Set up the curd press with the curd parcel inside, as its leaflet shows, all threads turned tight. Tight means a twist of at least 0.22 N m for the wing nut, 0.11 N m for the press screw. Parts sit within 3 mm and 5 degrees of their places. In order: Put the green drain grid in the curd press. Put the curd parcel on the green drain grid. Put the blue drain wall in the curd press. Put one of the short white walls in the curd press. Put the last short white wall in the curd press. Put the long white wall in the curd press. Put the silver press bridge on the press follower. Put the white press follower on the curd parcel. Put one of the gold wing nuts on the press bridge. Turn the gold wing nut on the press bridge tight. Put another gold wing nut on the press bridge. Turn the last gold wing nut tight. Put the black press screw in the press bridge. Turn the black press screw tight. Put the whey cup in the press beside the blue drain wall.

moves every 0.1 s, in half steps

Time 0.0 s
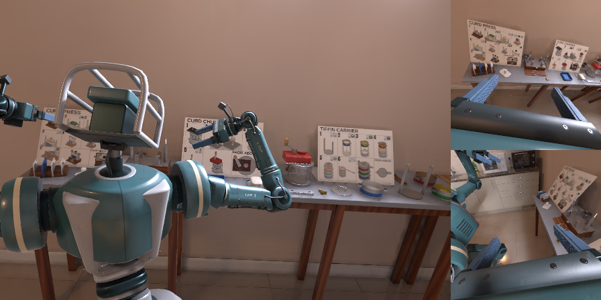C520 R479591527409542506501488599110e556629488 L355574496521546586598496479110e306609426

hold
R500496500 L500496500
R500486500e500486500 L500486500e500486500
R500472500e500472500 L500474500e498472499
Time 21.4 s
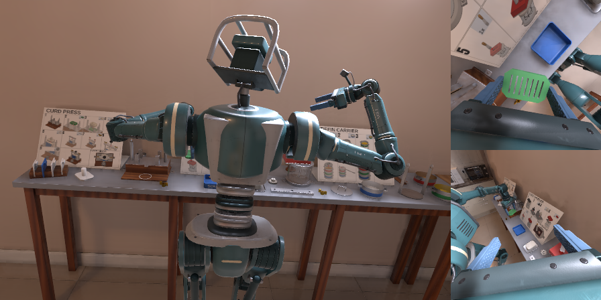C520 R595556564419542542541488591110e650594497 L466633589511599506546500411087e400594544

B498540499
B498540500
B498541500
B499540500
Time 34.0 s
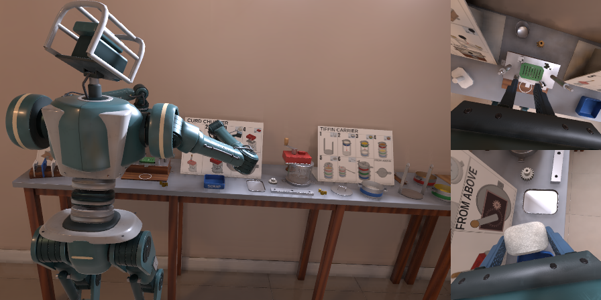C520 R522644596545588517535500406077e528606518 L406619612500599513600500505030e344579569

R400460520500472500500e492484539 L411466477504494501500
R399460522502472501500e488484545 L402490475504492501500
R400460520500474503500e487476550 L401510474504492501500
R401460518499472502500e484470554 L401520474504492501500
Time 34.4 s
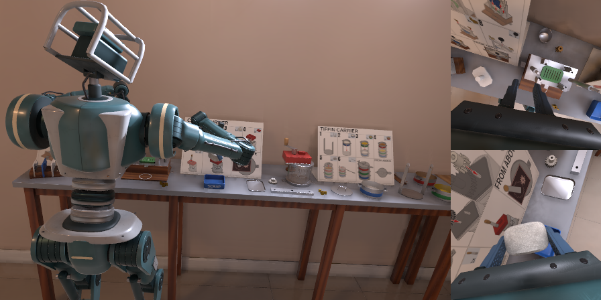C520 R500635600540588526554500416077e525602528 L384617606498598518599500511031e323580565

R401460518500472500500e480466557 L402526475504492501500
R398460519500472500500e475462560 L402528475504494501500
R401460518500474500500e472456561 L404526474504494501500
R401460518500472500500e463456562 L404526474504492501500
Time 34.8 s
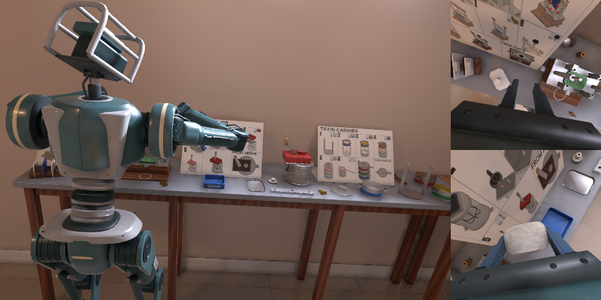C520 R477626604534588534570500429077e519594541 L363623599497598522599500516031e302583554

R401460518500472500500e457456560 L402526475504492501500
R398460519500472500500e454450558 L401526474506492502500
R401460518500474500500e449452555 L404526474505492503500
R400460517499472502500e445456550 L401526474503492502500
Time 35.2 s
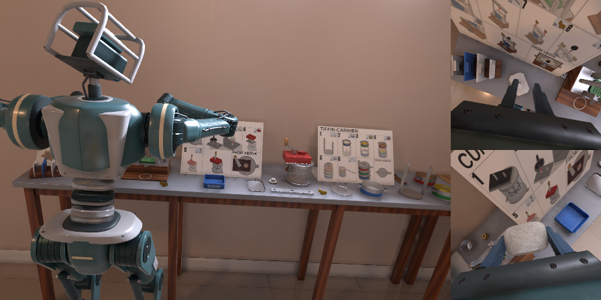C520 R455618608527588540584499445077e508583554 L341629593494596526597500522031e286585538

R400462517499472502500e444458544 L402524475504494501500
R398464519502472501500e436466543 L404524474506494502500
R397470518502470501500 L401526474506492502500
R401484516500466500500 L402524475506492502500
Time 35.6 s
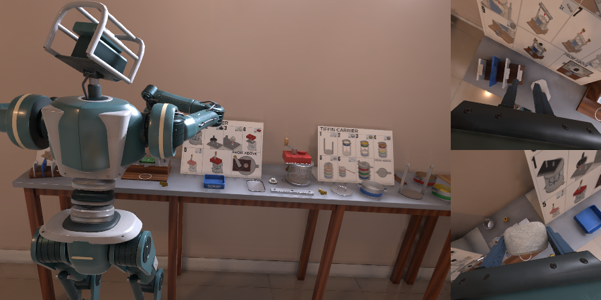C520 R432611612517588545594500466077e494576563 L319634587492595530596500528031e274583518

R405502516500464500500 L404526474506492502500
R422532513502464501500 L409530477504494501500
R441560510500464503500 L419536482503494502500
R465582505500468503500 L450544491
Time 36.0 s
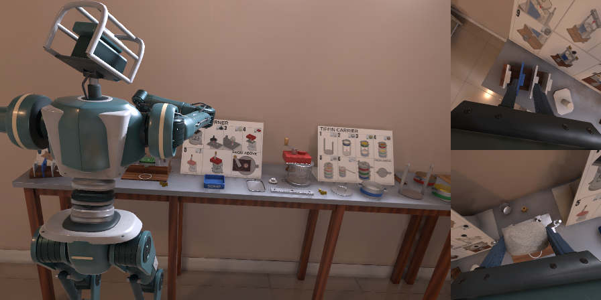C520 R416620614504588548600500493077e485579567 L301642582489594532595500532031e270579501

R484590501502476501500 L480544501
R496580499500486500500 L493528503
R501560498499494502500
R501530498
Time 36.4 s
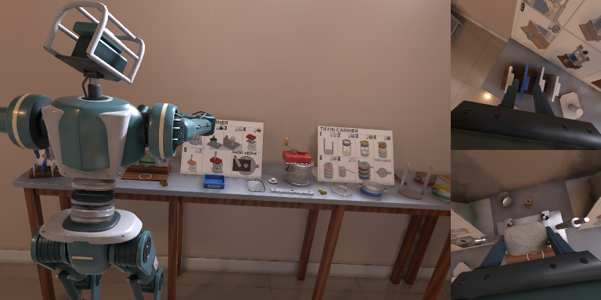C520 R415636614499588548600500503077e486588565 L299647582489594532595500532031e270579501

hold
R500500500
hold
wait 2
R504508508
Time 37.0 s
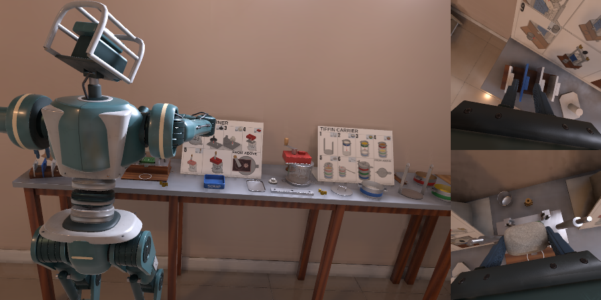C520 R415636615499588548600500502077e487589565 L299646582489594532595500532031e270579501

R507520515503502500500
R507532515
R504538508500502500500
R502542504
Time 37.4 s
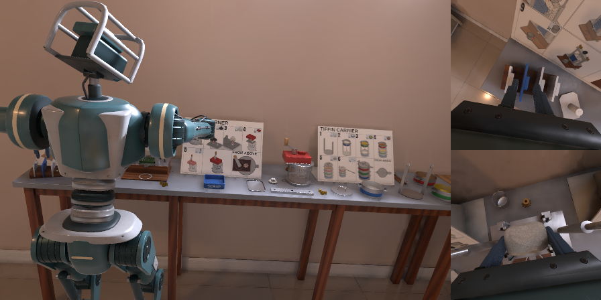C520 R416644617500588548600500501077e486592564 L299646582489594532595500532031e270579501

R499538502 L500504500
R500530500 L499518502
R500520500 L500534503498498499500
L500538503
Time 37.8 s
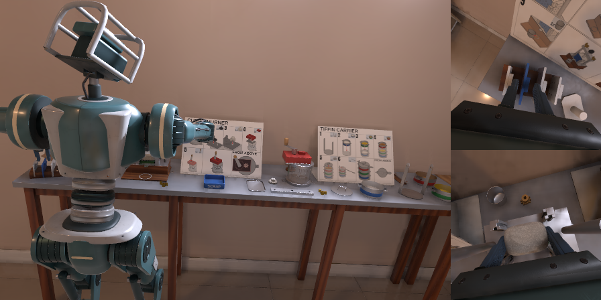C520 R416650618500587548600500501077e486595564 L299652583489594532594500533031e270580502

L499534504
L498518503
R501500498 L500506500
hold
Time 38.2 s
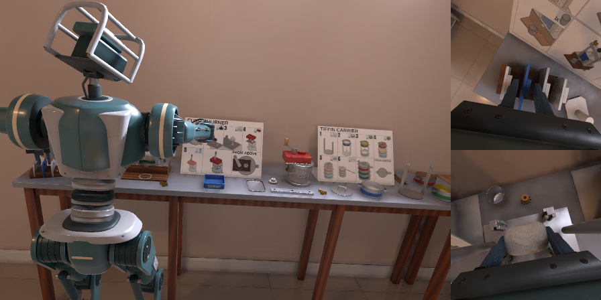C520 R417650617500587548600500501077e486596563 L299655583489594532594500533031e270582504

L500498500500500500477
hold
hold
L500500500
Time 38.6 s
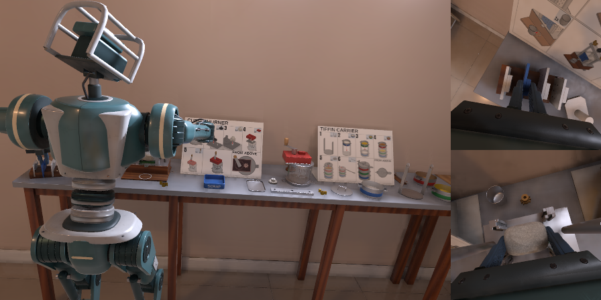C520 R417650617500587548600500501077e486596563 L299655583489594532594500533013e270582504

hold
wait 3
R500500500502500501511
hold
R500500500
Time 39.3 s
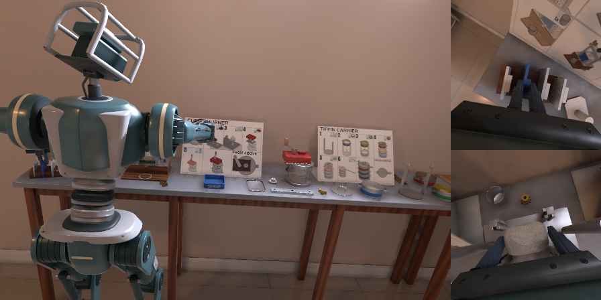C520 R417650617499587549600500501088e486596563 L299655583489594532594500533013e270582504

hold
R500490500 L500490500
R500470500e501478506 L500470500
R500446500500502500500 L500450500
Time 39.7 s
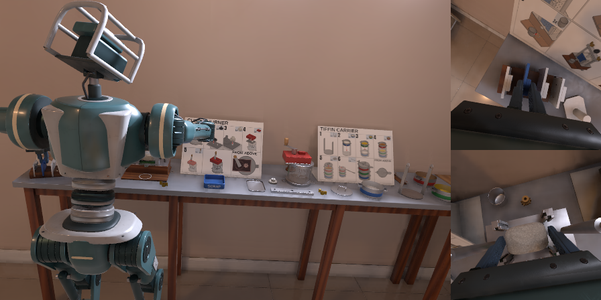C520 R416647617499587549600500501088e486594564 L299652584489594532594500533013e270581503

R502424501500504500500 L500438500500504500500
R504410501500510497500 L503430502500512500500
R508404499501518498500 L510430503500524500500
R522406493501526498500 L522436503500532500500
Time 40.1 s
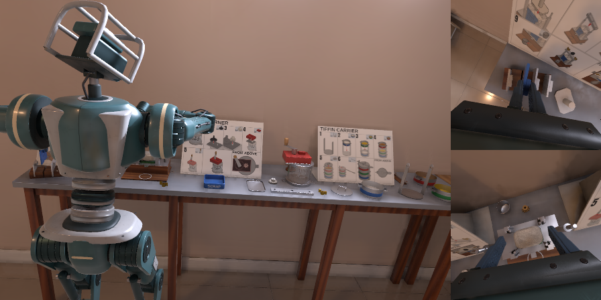C520 R417628617504587549600500493088e486585566 L300637584492594533597500524013e269578500

R546416486501532498500 L539448508500536500500
R568442480501532498500 L556460510500536500500
R586476475500530500500 L565472512500536500500
R597498470500528500500 L574480513500536500500
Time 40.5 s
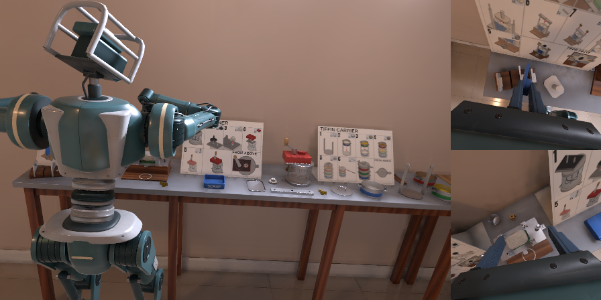C520 R431614613515586548595500469088e493579563 L311628586501594534600500496012e270579505

R600514470501526498500 L581486513500536500500
R601520468501524498500e571504455 L587492515500538500500e517510559
R599520467501524498500 L590496515500538500500
R596520468501524498500 L590496515501536498500
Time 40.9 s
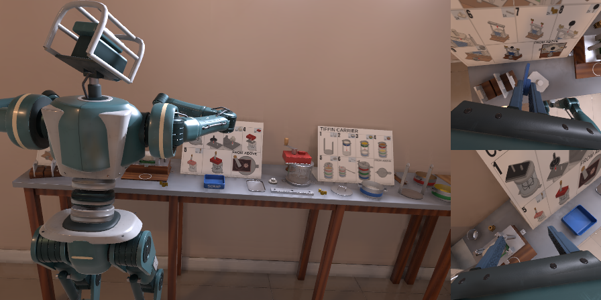C520 R454618606525586545588500452088e509580554 L330625589511594532594500467012e274581518

R595520469501524498500 L590496515501536498500
R595524469500524500500 L592496516500536500500
R592534470500524500500 L590496515500536500500
R583548473501528498500 L591496513501538498500
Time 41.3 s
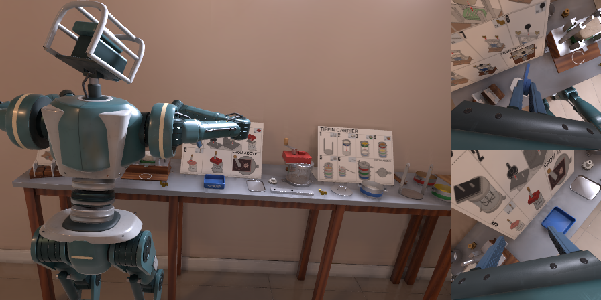C520 R475624599533585541577501436088e522582540 L351625593520594527581500442012e282585533

R563566476500528497500 L590498512503536500500e548506561
R543570484500524497500 L590498512500536500500e552502561
R523562492500518500500 L590496515500536500500
R508542496500512500500 L590496515500536500500
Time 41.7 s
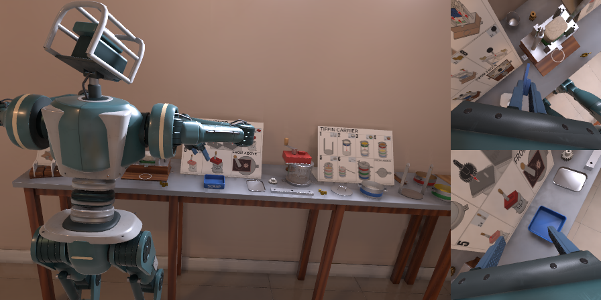C520 R486638596540585534564500424088e525587535 L371624597527594521562500422012e293586547

R501520498 L590496512501538498500
L588496511501536498500
L587496512500536500500
L588496513500536500500
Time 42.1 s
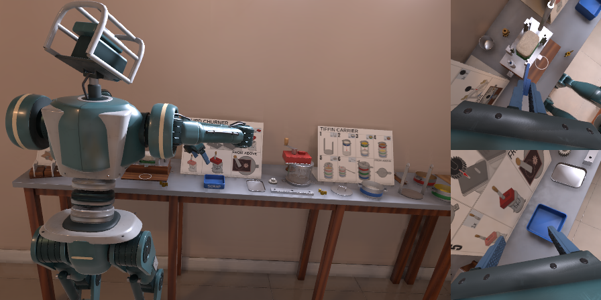C520 R486641595542585533563500422088e525588536 L390623600532594512537500407012e309587558

L588496513503536500500
L587500512503536500500
L585504511500536500500
L567516508500528500500
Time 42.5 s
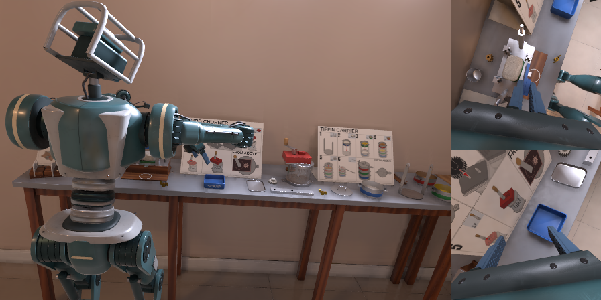C520 R486640595542585533563500422088e525588536 L410623603534594503509500400012e327586566

L535534505501514498500
L510536503501504498500
hold
L500504500
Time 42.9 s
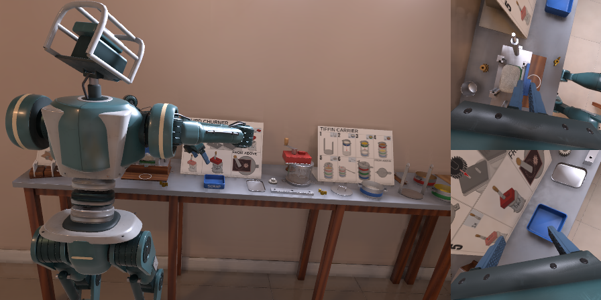C520 R486640595542585533563500422088e525588536 L415629604535594501503500400012e332589566

hold
hold
hold
L500504500
L500508503499502502500
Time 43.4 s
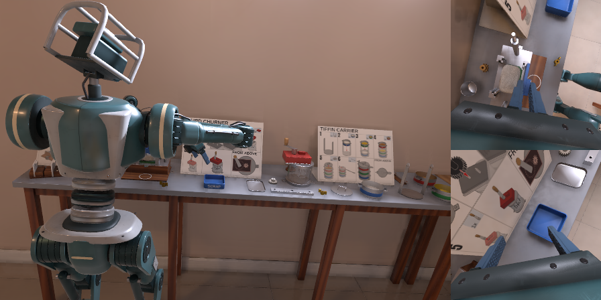C520 R486640595542585533563500422088e525588536 L415630604534594501503500400012e332589566

L500512503
L500512500
L498510499
L500510500
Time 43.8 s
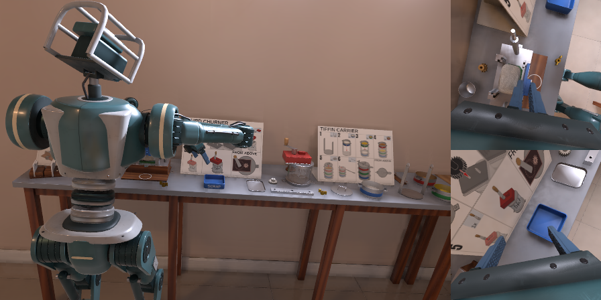C520 R486640595542585533563500422088e525588536 L415632604534594500502500400012e332590566

hold
hold
hold
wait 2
L500514500
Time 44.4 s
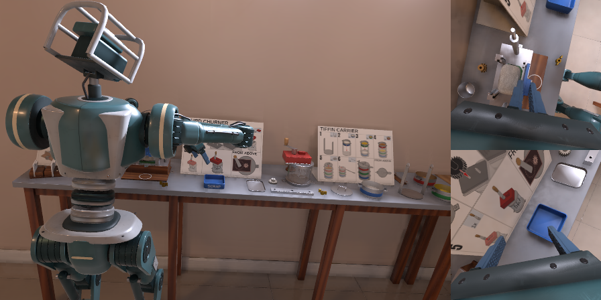C520 R486641595542585533563500422088e525588536 L415633604534594500502500400012e332590566

L498528499
L498536499
L500538500
L500532500
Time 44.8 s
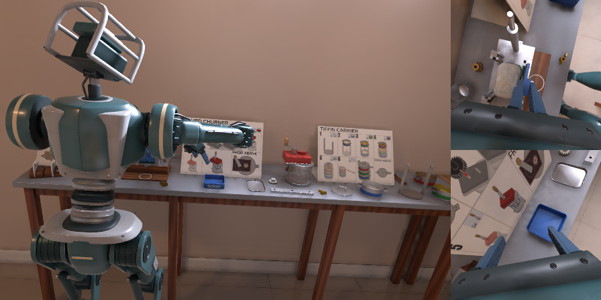C520 R486641595541585533563500422088e525588536 L415641604534594500502500400012e332594565

L500522500
L498512499
hold
L500502500
L500502500500500500500
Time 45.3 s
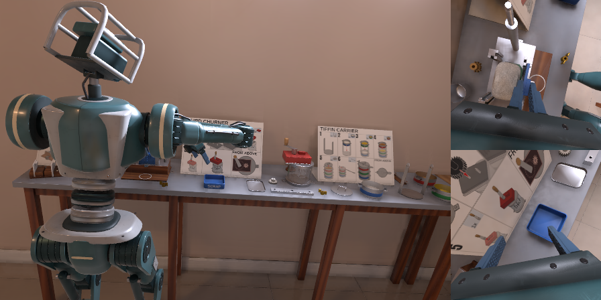C520 R486640595542585533563500422088e525588536 L415643604534594501502500400012e332595565

hold
hold
L500502500500500500510
L500502500500500500506
hold
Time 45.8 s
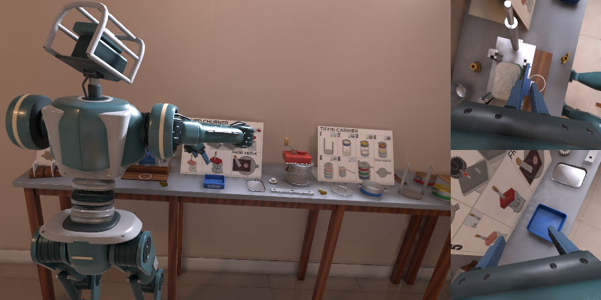C520 R486641595542585533563500422088e525588536 L415644604534594501502500400018e332595565

hold
L500488500
L498468499
L481456492500506500515
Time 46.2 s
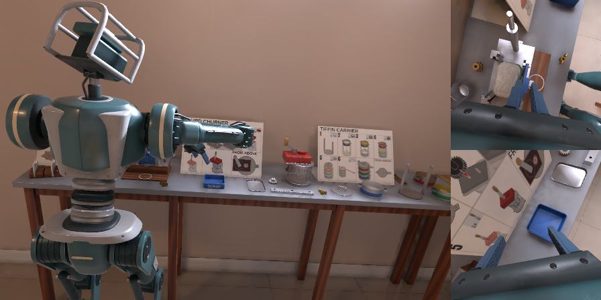C520 R486641595541585533563500422088e525588536 L414639604534594501501500400019e332594565

L452460481502514501500
L426474470500522503500
L408492460499528502500
L402502458499530502500
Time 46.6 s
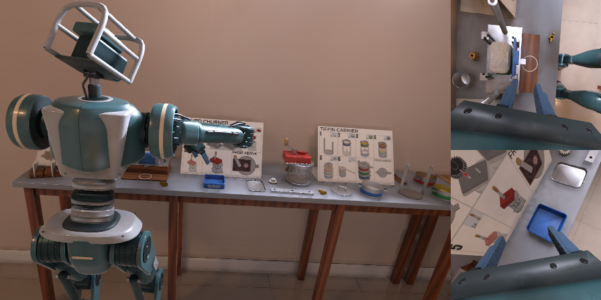C520 R486641595541585533563500422088e525588536 L397635596532594495484501401033e318592562

L400506458500530503500
L400506458500530503500
L397506459499530504500
L399506463499530504500
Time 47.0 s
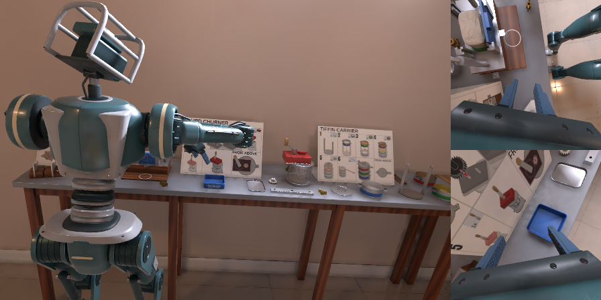C520 R486640595541585533563500422088e525588536 L375636587528595489462501408033e300591551

L397506466500532503500
L394504474499532502500
L393504478498530503500
L391506484500530503500
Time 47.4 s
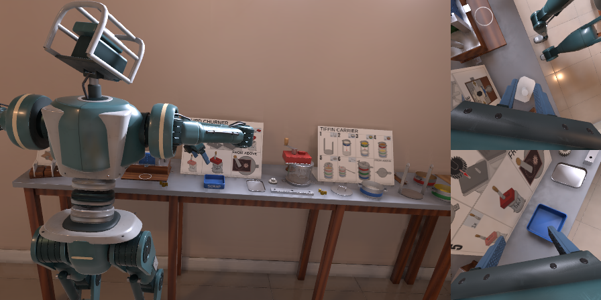C520 R486641595541585533563500422088e525588536 L351636580524596483441501419033e287589538

L391506492500532503500
L389506498500532503500
L392506504500530503500
L391504509502530504500
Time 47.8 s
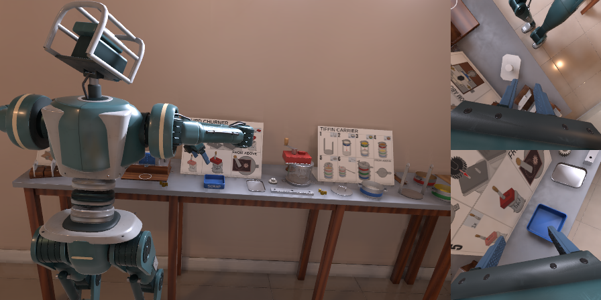C520 R486641595541585533563500422088e525588536 L327637580518596479424501435033e279587528

L390504513502530504500e486486478
L394506515500530503500e490488483
L394506515500530503500e492490484
L395508517503530502500
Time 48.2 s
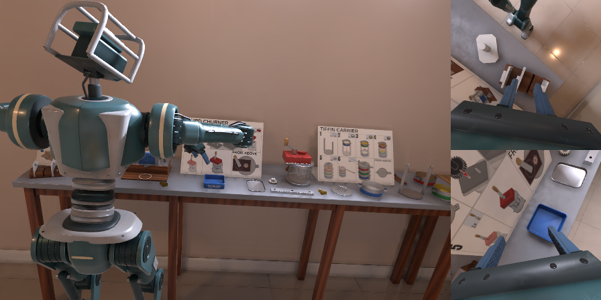C520 R486641595541585533563500422088e525588536 L303639583513597477411501455033e276584523

L399512514503530502500
L423526509500522503500
L462542502500512503500
L490538500
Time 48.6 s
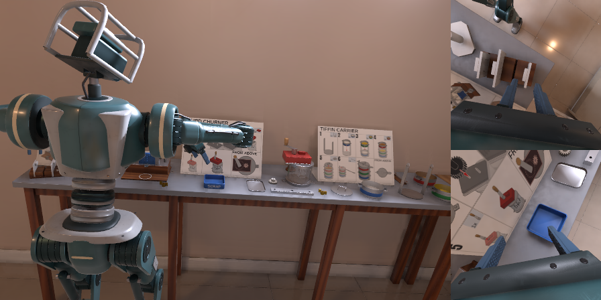C520 R486641595541585533563500422088e525588536 L289645584508597476405500467033e276585523

L498518499
hold
hold
hold
hold
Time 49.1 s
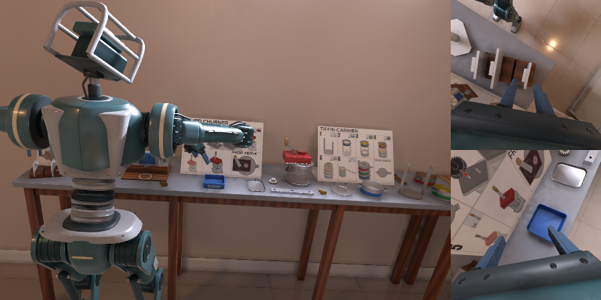C520 R486641595542585533563500422088e525588536 L289646584508597477406500467033e276586523

L502518497
L505536496
L503540495
L502534497
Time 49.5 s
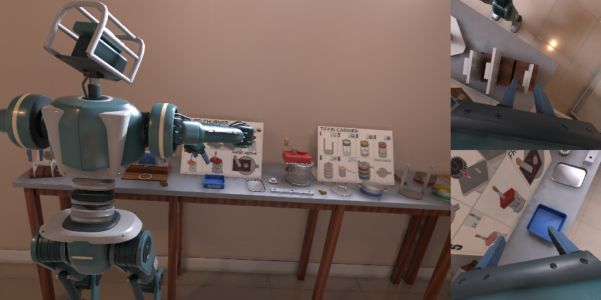C520 R486641595541585533563500422088e525588536 L290653583508597477406500467033e277587523

L501520498
L500506500
hold
L500500500500500500474
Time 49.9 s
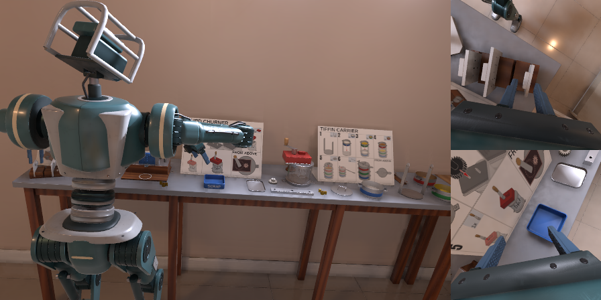C520 R486640595541585533563500422088e525588536 L290655583508597477406500467032e277588523

hold
hold
hold
hold
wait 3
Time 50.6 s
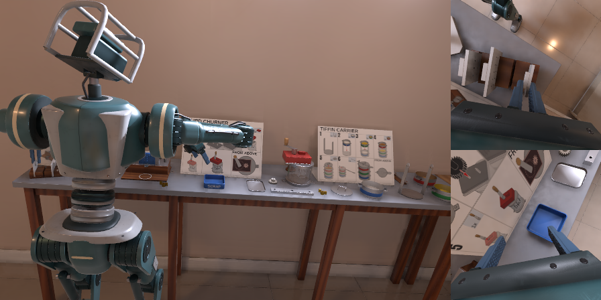C520 R486641595542585533563500422088e525588536 L290655583508597477406500467012e277588523

L500478500
L500456500
L500444500500496500500
L500440500498492499500
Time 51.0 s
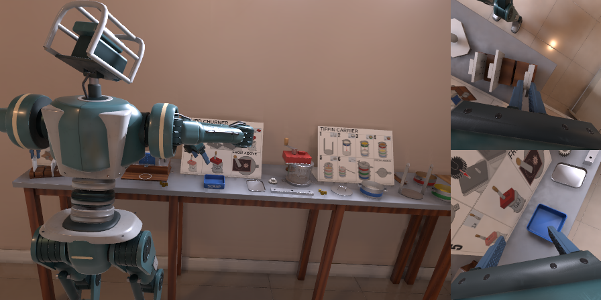C520 R486641595542585533563500422088e525588536 L290647583508597477406500466012e276586522

L510440503498482499500
L524446505500472500500
L539456508500466500500
L549466510500464500500
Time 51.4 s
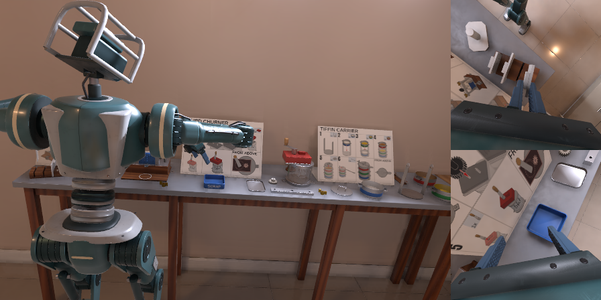C520 R486640595542585533563500422088e525588536 L295635584513597479414500449012e276583522

L557472513500464500500
L562474512498464499500
L564476513498464499500e507492515
L566476515501464498500
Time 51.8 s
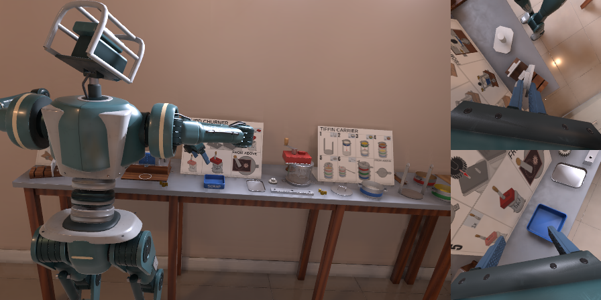C520 R486640595542585533563500422088e525588536 L308629587518597482432499427012e277582525

L566478515501464498500
L566478515501462498500
L563478515500464500500
L564478513500464500500
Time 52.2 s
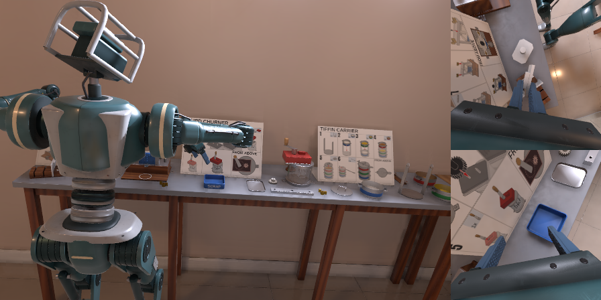C520 R486641595542585533563500422088e525588536 L322624590522597488455500411012e279582530

L566478515501464498500
L566478515501464498500
L563478515500464500500
L564476516500464500500
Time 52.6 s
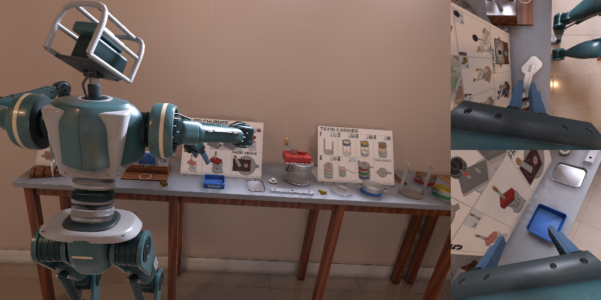C520 R486640595542585533563500422088e525588536 L337619594524597495481500402012e283582536

L563476515501464498500
L564478513501464498500
L566478515500464500500
L564478516500462500500e529486532
